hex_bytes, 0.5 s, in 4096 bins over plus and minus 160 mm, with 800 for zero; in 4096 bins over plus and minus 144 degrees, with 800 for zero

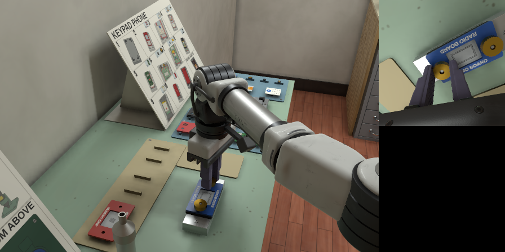R 47 515 617, 0 100 0, -55 0 -83, 22. Base. Camera 563, 0 53 85, 100 -1 0

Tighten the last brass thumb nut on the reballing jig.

8027F98007FD7FE89DA95800800800
